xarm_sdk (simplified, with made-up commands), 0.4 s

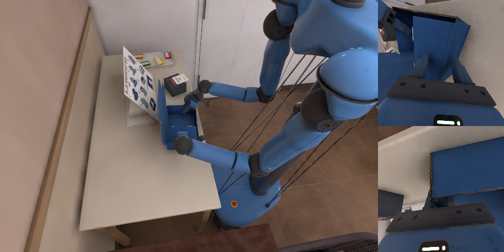R 444 -266 35, 52 2 -86, -3 100 0, 13. L 453 -19 88, 2 -62 -78, -3 78 -62, 58. Base. Camera 455 564 1002, -3 -59 -80, -100 2 3
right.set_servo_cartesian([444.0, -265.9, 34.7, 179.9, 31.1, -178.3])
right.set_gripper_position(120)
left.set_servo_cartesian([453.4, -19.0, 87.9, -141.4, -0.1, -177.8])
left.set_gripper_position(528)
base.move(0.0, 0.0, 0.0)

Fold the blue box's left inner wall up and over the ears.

right.set_servo_cartesian([444.4, -265.6, 35.1, 179.8, 31.1, -178.2])
right.set_gripper_position(37)
left.set_servo_cartesian([454.4, -26.7, 73.1, -158.1, -0.2, -177.7])
left.set_gripper_position(483)
